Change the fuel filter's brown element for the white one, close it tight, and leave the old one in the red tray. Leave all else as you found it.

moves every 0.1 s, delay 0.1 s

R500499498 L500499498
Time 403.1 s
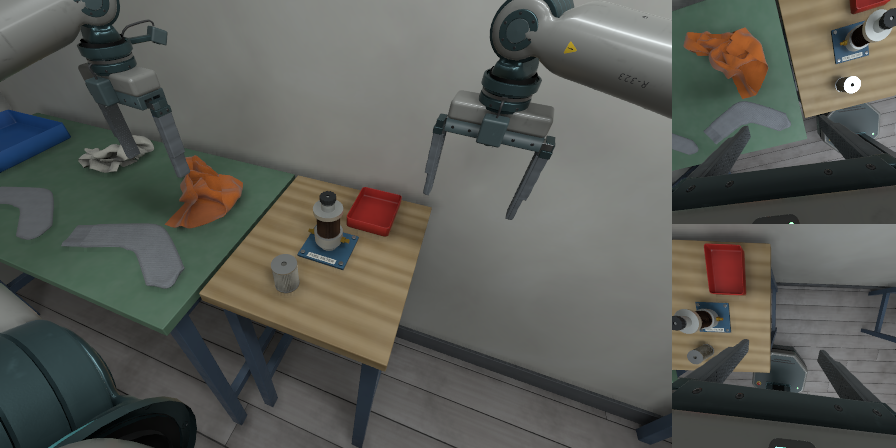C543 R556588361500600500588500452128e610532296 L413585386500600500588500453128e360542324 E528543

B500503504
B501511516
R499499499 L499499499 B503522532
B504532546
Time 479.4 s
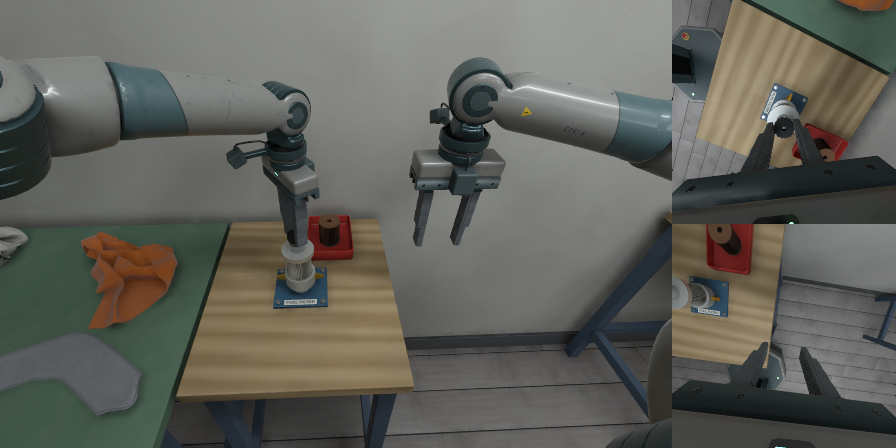C539 R545600362500600500600500504058e624547335 L478611377500600501443499582036e424523313 E478539

L498501498
L498503498
L498504498
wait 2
L498504498499521500500
L499504498499543500500
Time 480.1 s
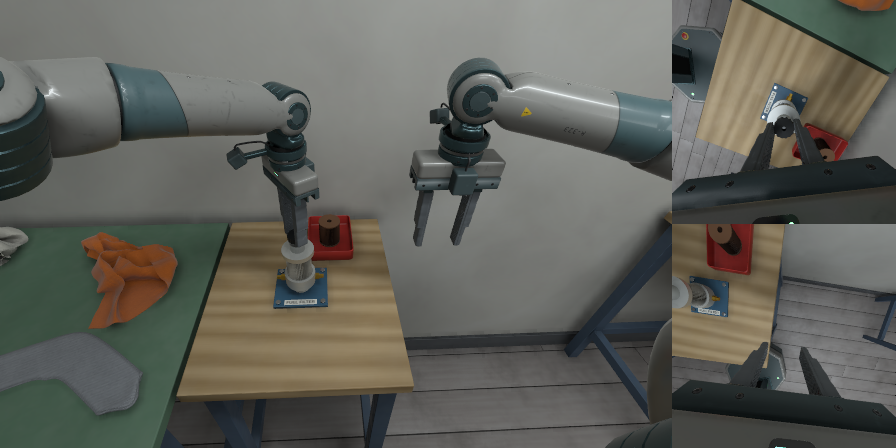C539 R545600362500600500600500504058e624547336 L478611378500600501443499582036e424523314 E478539

L499503498499562500500e498516504
L499503498499570500500
L499503498499572501500
L499503498500573501500e499517504
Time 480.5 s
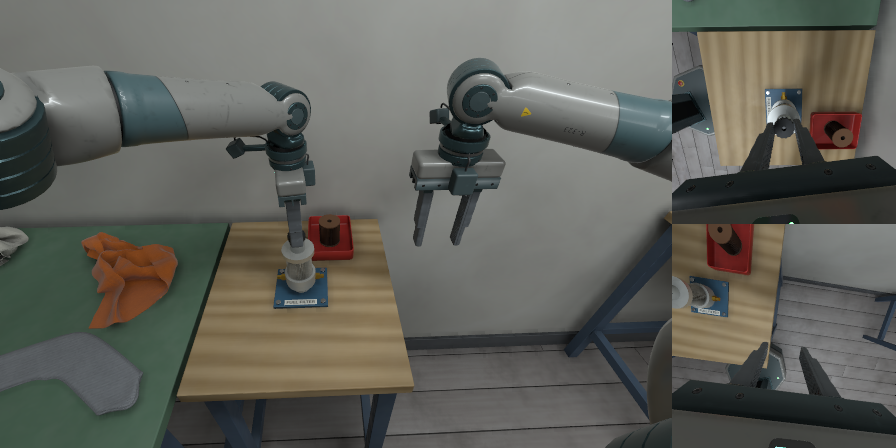C539 R545600362500600500600500504058e624547336 L478611378500600500492500600036e422526314 E478539

L499503498500574500500
L499503498499574500500e500515503
L499503498499574500500
L499503498500574500500
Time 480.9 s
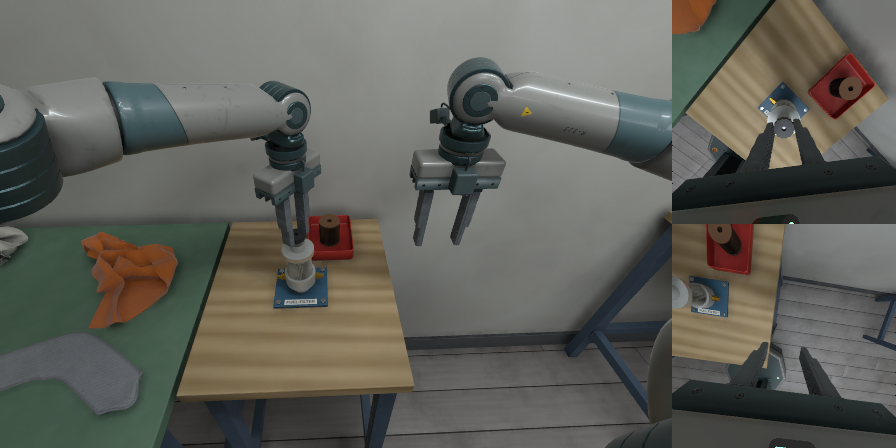C539 R545600362500600500600500504058e624547336 L478611378500600500564500576036e421530315 E478539

L499503497500574500500e500513503
L499503497500574501500
L499503497500574501500
L499503497500574501500e500513502
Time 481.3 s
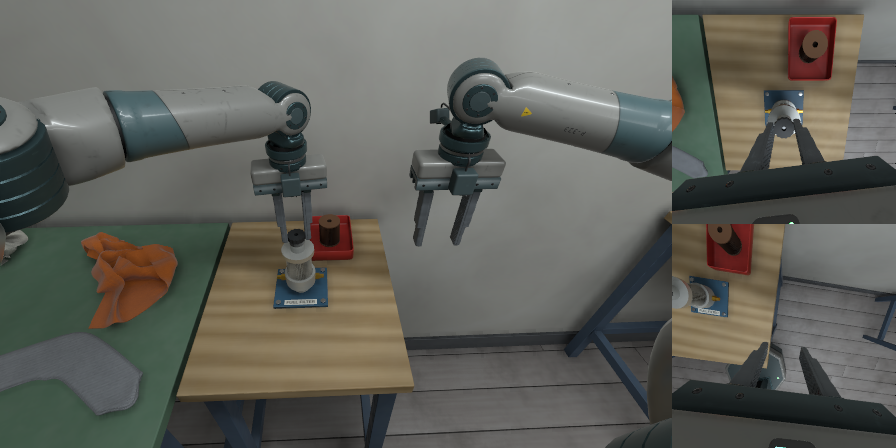C539 R545600362500600500600500504058e624547336 L478611378500600500600500499036e419534315 E478539

L499503497500574501500
L499503497500574501500e501512502
L498503497500574501500
L498503498500574501500e502511502
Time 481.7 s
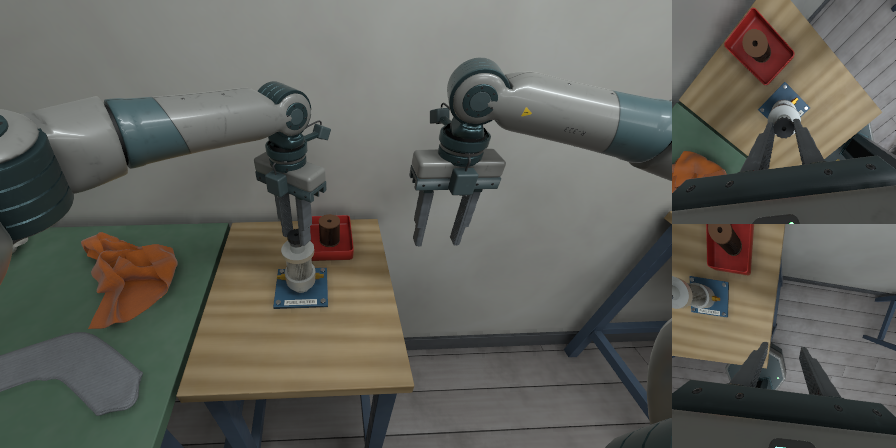C539 R545600362500600500600500504058e624547336 L478611378500600500576500436036e419536315 E478539

L498503498500574501500
L498503498500574501500e502508501
L498503498500574501500
L498503498500574501500
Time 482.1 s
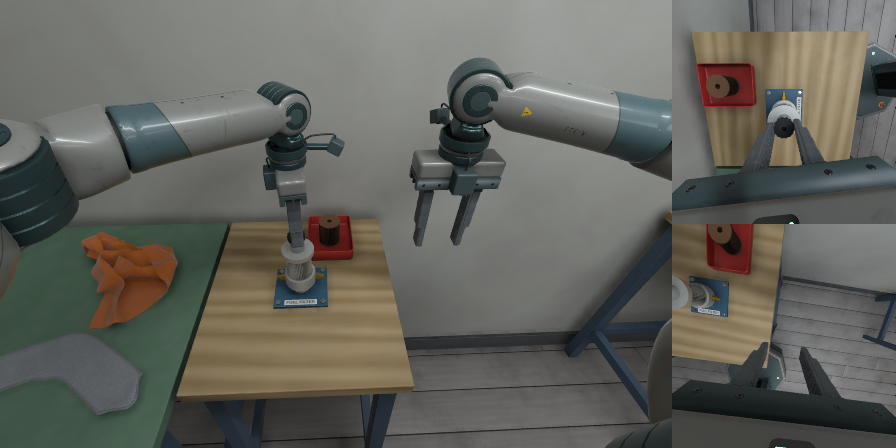C539 R545600362500600500600500504058e624547336 L478611378500600500499500400036e418539316 E478539

L498503498500574501500e502508501
L498503498500574500500
L498503498500574500500
L498503498500574500500e503507502
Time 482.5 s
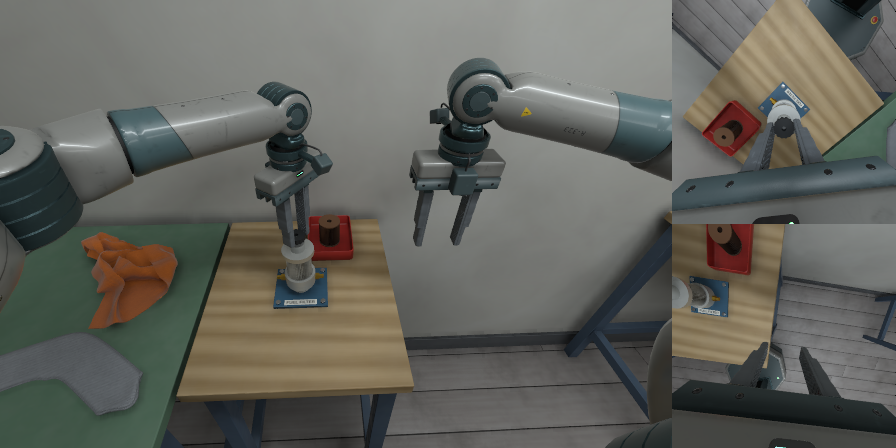C539 R545600362500600500600500504058e624547336 L478611377500600500435500424036e418541316 E478539

L498503498500574500500
L498503499500574500500
L499503499500574500500e503506501
L499503499500570500500
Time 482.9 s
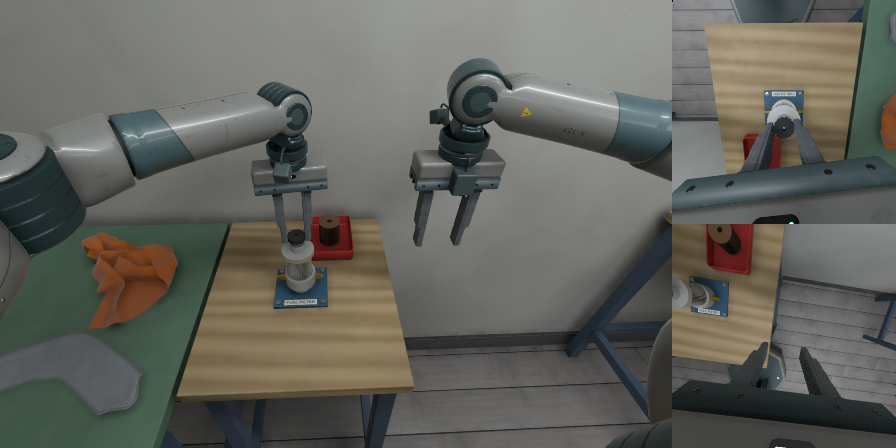C539 R545600362500600500600500504058e624547336 L478611377500600500400500492036e418542316 E478539

L499503499500552500500
L499503499500531500500
hold
hold
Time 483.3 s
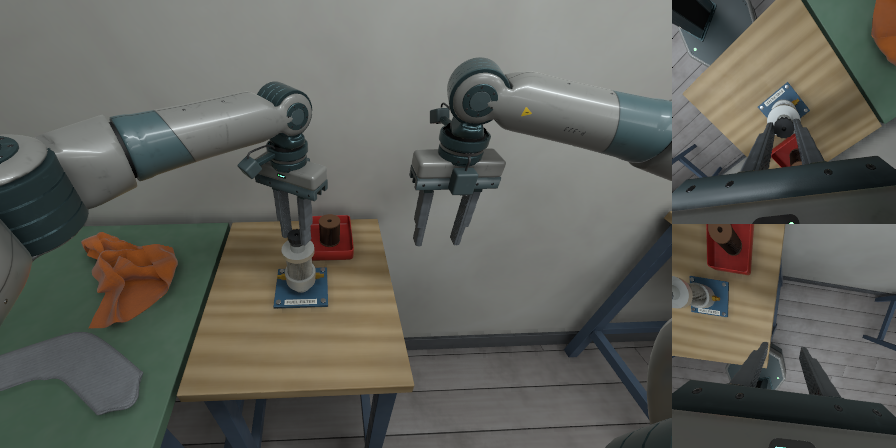C539 R545600362500600500600500504058e624547336 L478611378500600500415500552036e418543316 E478539

hold
hold
L499499499
hold
hold
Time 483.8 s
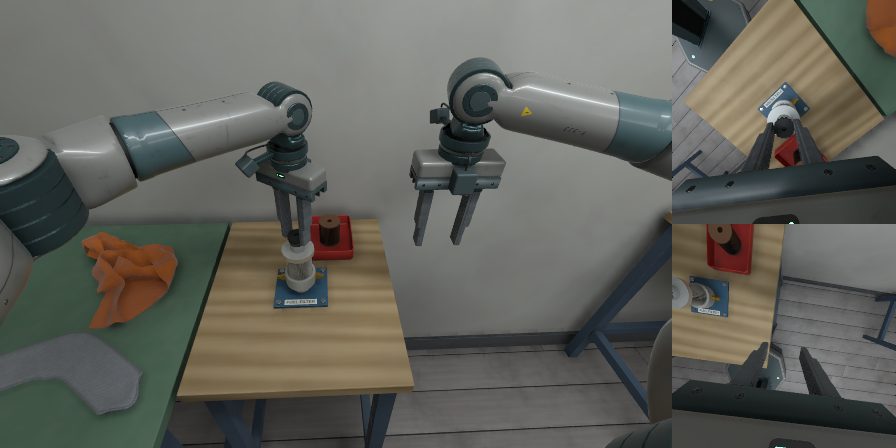C539 R545600362500600500600500504058e624547336 L478611378500600500416500554036e419543316 E478539

hold
hold
hold
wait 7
L499501499500479500512
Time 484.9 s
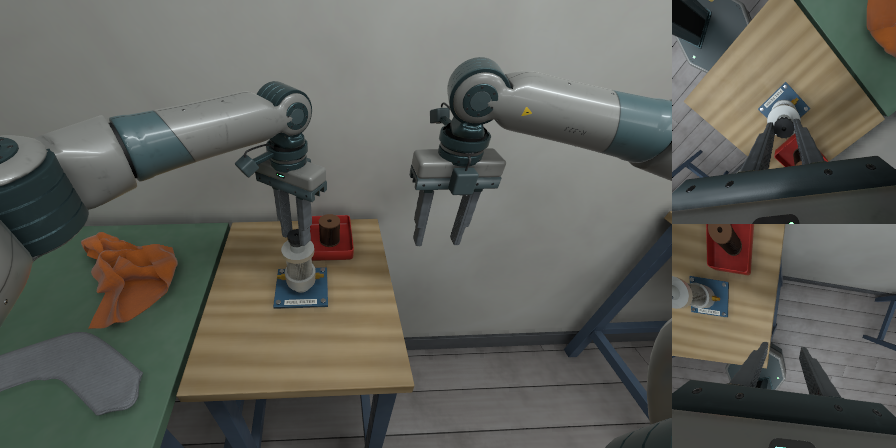C539 R545600362500600500600500504058e624547336 L478611377500600500416500554036e418543316 E478539

L499503499501457500500
L500503498501439500500e501501500
L500502498501431500500
L500500498500429500500e505496501
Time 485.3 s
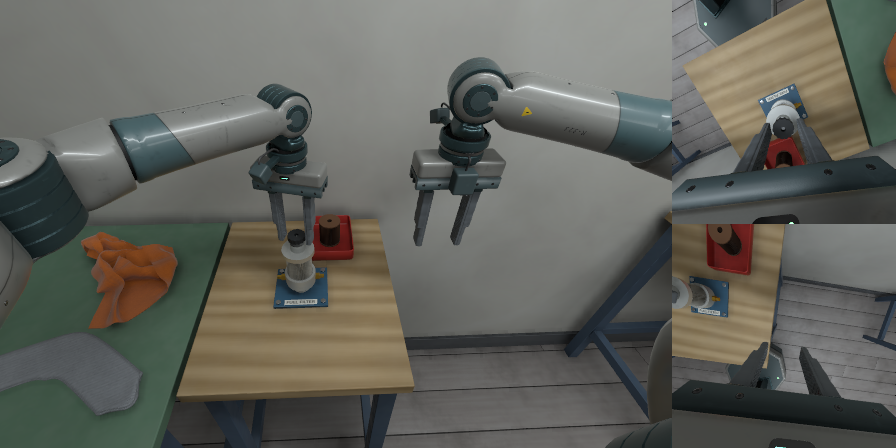C539 R545600362500600500600500504058e624547335 L478612377500600500401500514048e418544316 E478539

L500499498500428500500
L500499498500427500500
L500499498500427500500e502496499
L499499498500427500500
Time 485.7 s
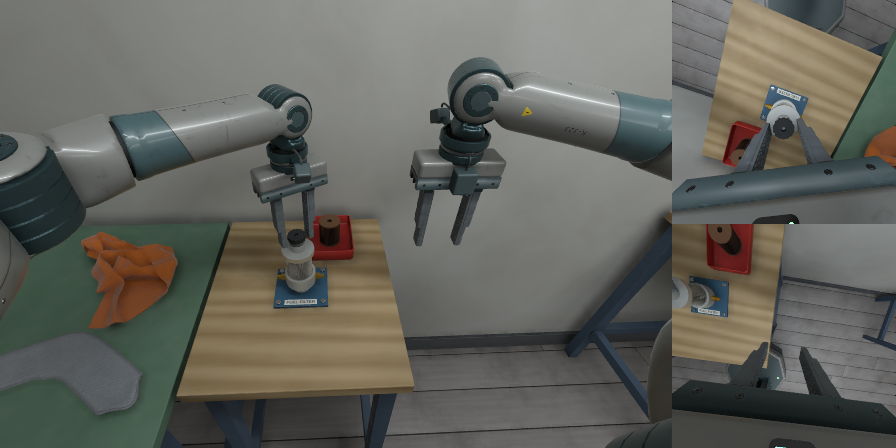C539 R545600362500600500600500504058e624546335 L478612377500600500419500441048e418542316 E478539

L499499499500427500500
L499499499500427500500e504495500
L500499499500428500500
L500499498500428500500
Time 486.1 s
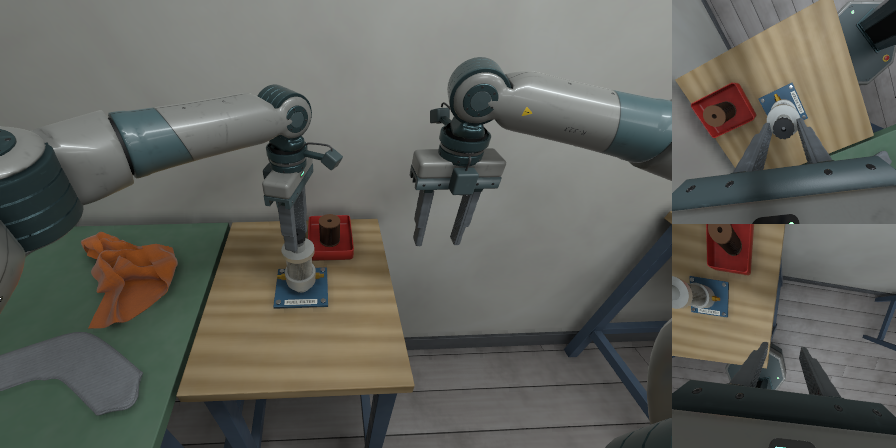C539 R545600362500600500600500504058e624546335 L478612377500600500484500401048e419541316 E478539

L500499498500428500500e504494500
L499499498500427500500
L499499498500427500500
L499499499500427500500
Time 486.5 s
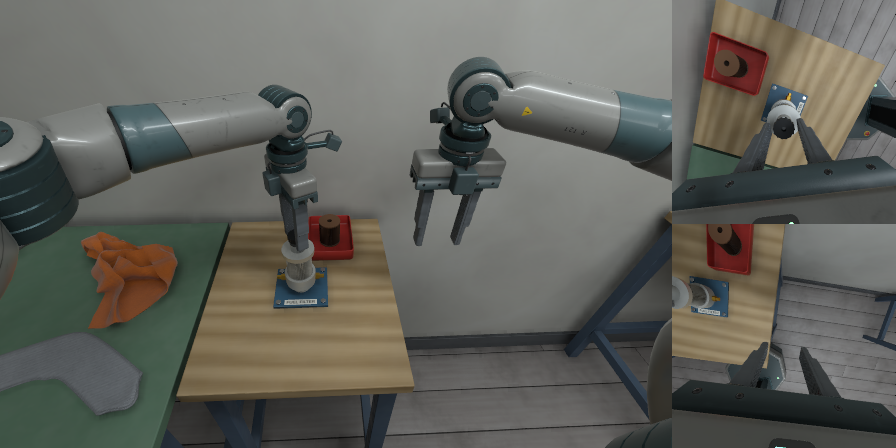C539 R545600362500600500600500504058e624547335 L478612377500600500558500419048e419538316 E478539

L499499499500427500500e505494500
L499499499500427500500
L500499498500427500500
L500499498500428500500e506492500
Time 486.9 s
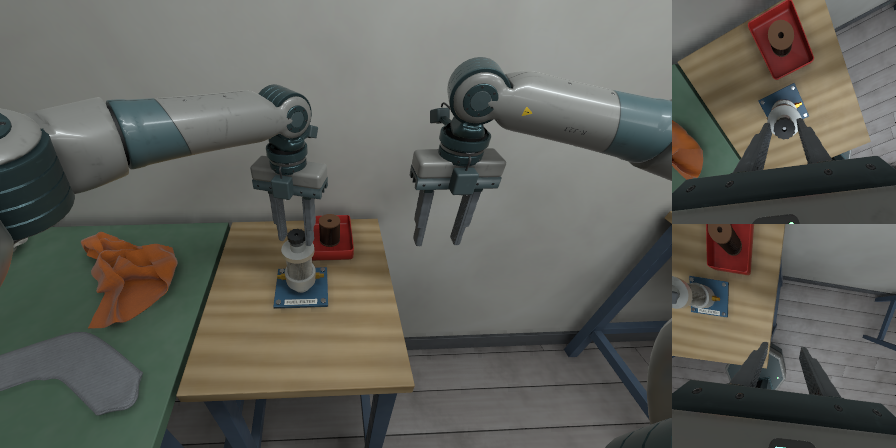C539 R545600362500600500600500504058e624546335 L478612377500600500600500493048e419535315 E478539

L499499498500428500500
L499499498500428500500
L499499498500427500500e506493500
L500499499500427500500
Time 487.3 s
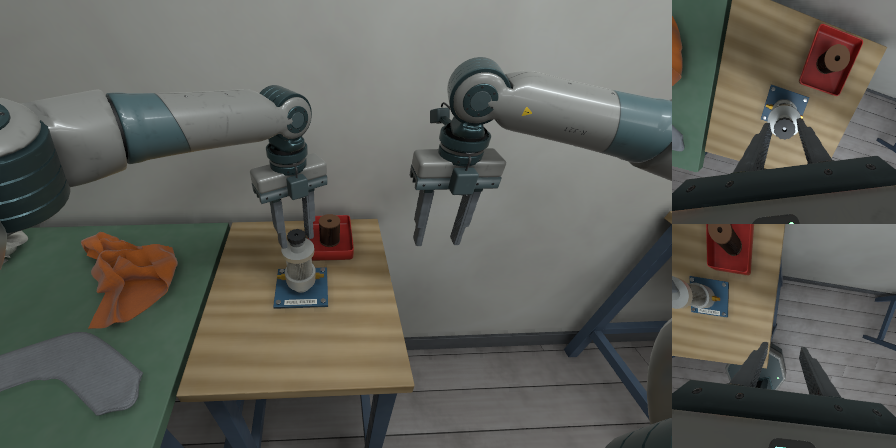C539 R545600362500600500600500504058e624547335 L478613377500600500582500557048e420533315 E478539

L499499499500431500500
L500499499500449500500
L500499498500474500477e504498500
L500499498500509500500
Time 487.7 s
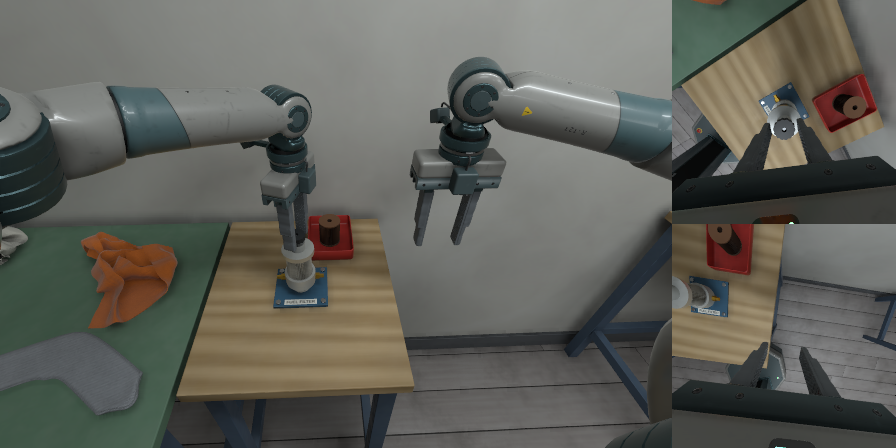C539 R545600362500600500600500504058e624546335 L478613377500600500528500596048e421531315 E478539

L500499498500539500500
L499499498500559500500e499509501
L499499498500569500500
L499499498500573500500
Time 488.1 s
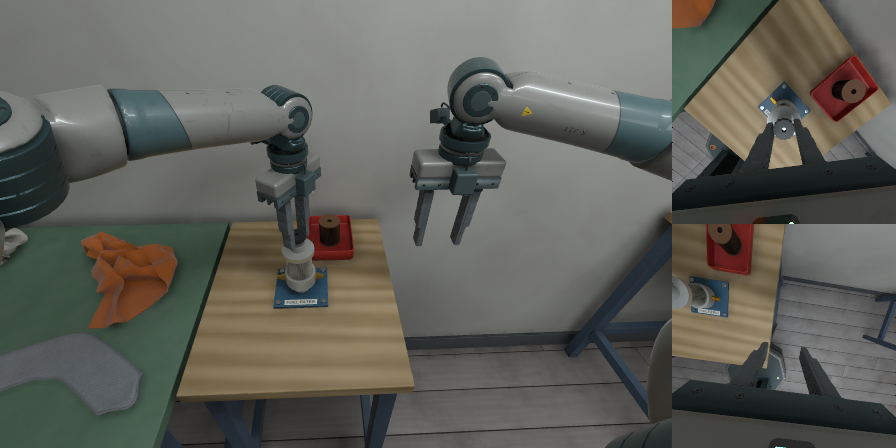C539 R545600362500600500600500504058e624546335 L478613377500600500561500579036e421532315 E478539

L499499498500574500500e500511502
L499499498500574499500
L499499498500574500500
L499499498500574500500e500512502
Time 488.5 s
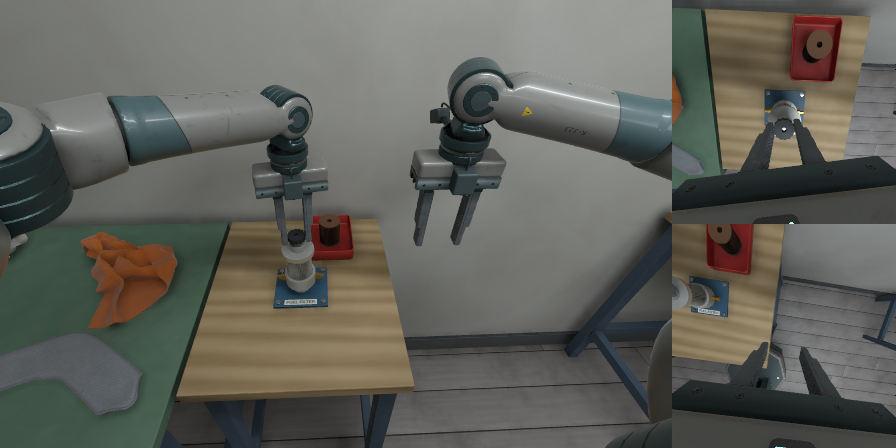C539 R545600362500600500600500504058e624546335 L478613377500600500599500513036e420534315 E478539

L499499498500574500500
L499499498500574500500e502507502
L499499498500574500500
L499499498499574500500
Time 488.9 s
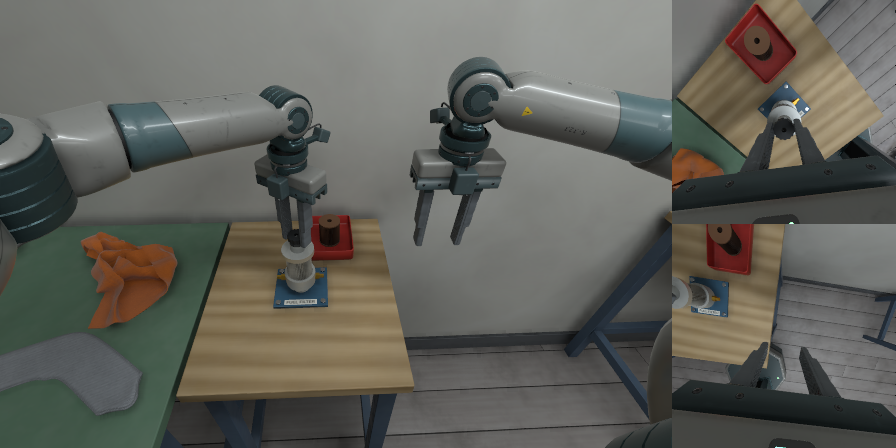C539 R545600362500600500600500504058e624546335 L478613377500600500579500438036e419537315 E478539

L499499498499573500500
L499499498499573500500e501508500
L499499498499574500500
L499499498499574500500
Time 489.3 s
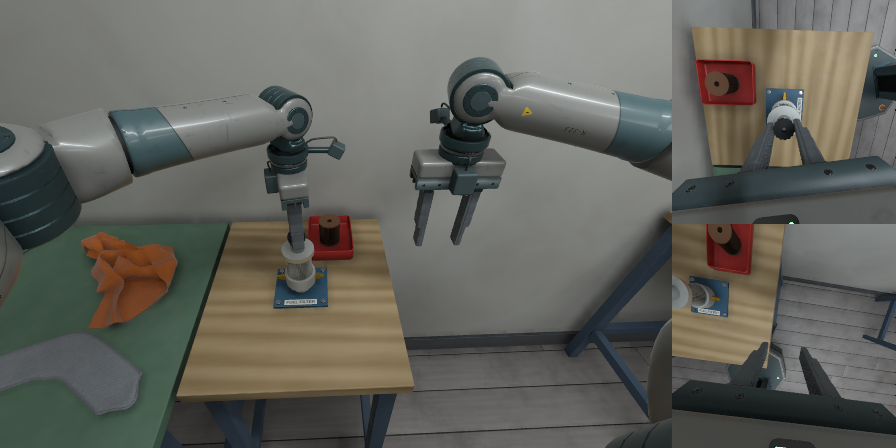C539 R545600362500600500600500504058e624547335 L478613377500600500512500401036e419540316 E478539

L499499498499574500500e503507501
L499499498499574500500
L499499498500574500500
L499499498500574500500e504505502
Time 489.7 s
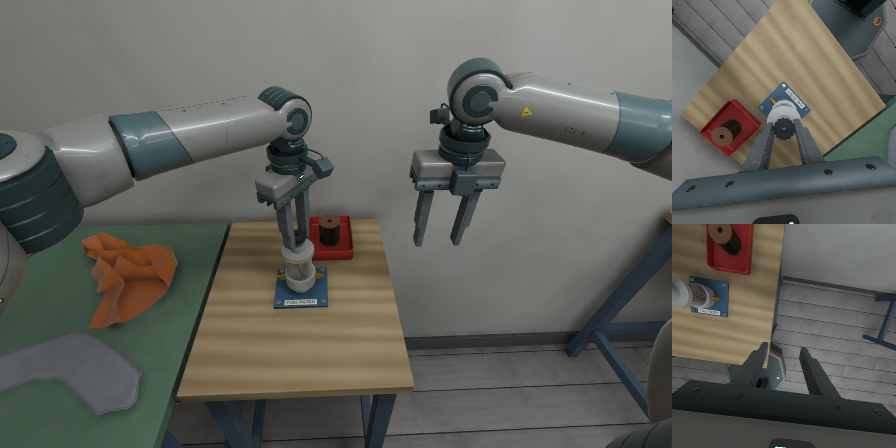C539 R545600362500600500600500504058e624547335 L478613377500600500437500422036e418542316 E478539

L499499498500574500500
L499499498500574501500
L499499498500574501500e505505502
L499499498500574501500
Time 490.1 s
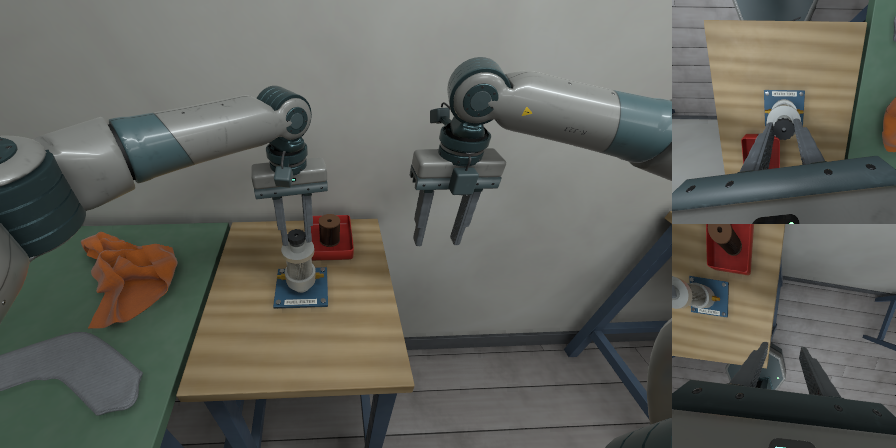C539 R545600362500600500600500504058e624546335 L478613377500600500400500490036e418543316 E478539

L499499498500570501500
L499499498500552500500
hold
hold
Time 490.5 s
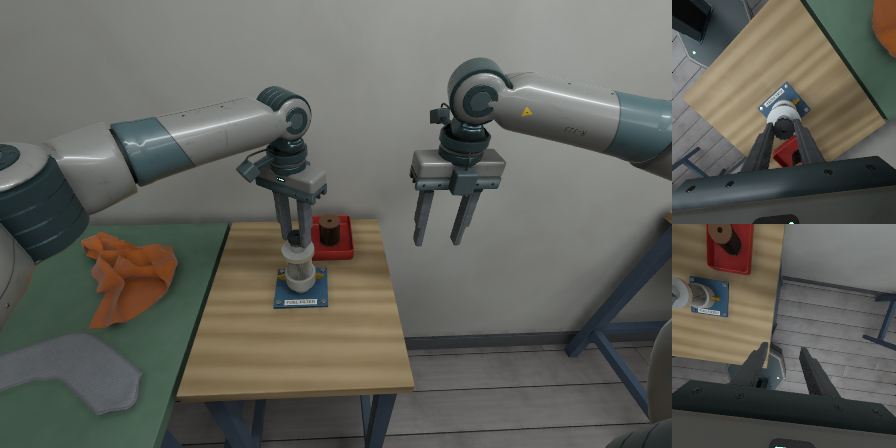C539 R545600362500600500600500504058e624547335 L478613377500600500418500558036e418545316 E478539

L499499498500505501500
hold
hold
hold
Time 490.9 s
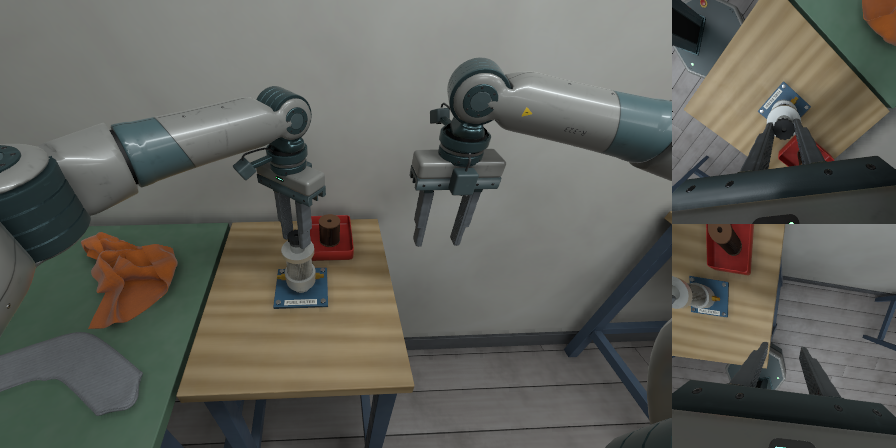C539 R545600362500600500600500504058e624547335 L478613377500600500421500561036e418545316 E478539

L499499498500478500512e504497501
L499499498500456500500
L499498499500437500500
L500498499500430500500e505495501
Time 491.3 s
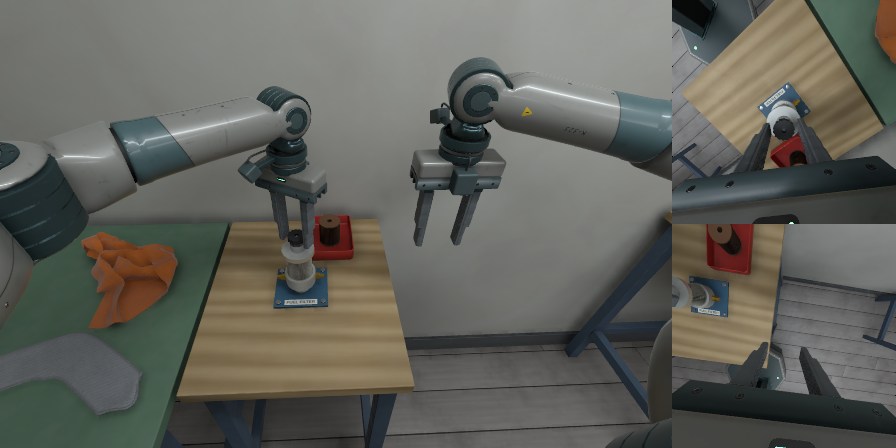C539 R545600362500600500600500504058e624546335 L478613377500600500405500531048e418544316 E478539

L500498499500428501500
L500499499500427501500
L500499498500426500500
L499499498501426500500e503496501
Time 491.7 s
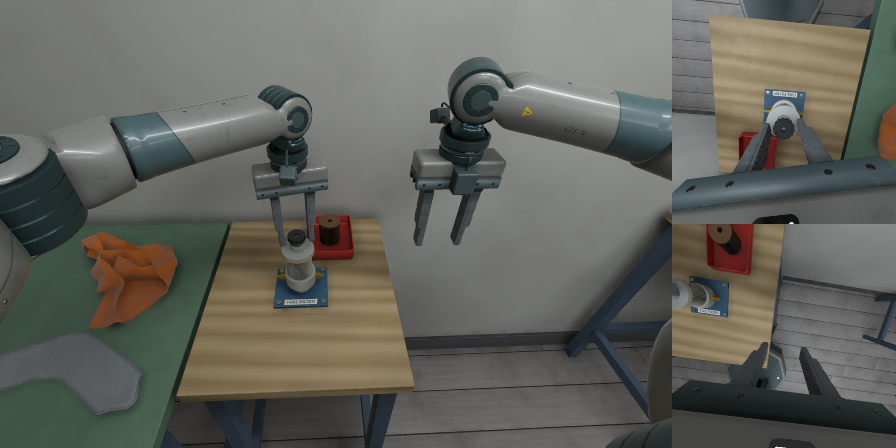C539 R545600362500600500600500504058e624546335 L478613377500600499407500464048e419543316 E478539

L499499498501426500500
L499499499500426500500
L499499499500426500500e505496501
L499499499500426500500
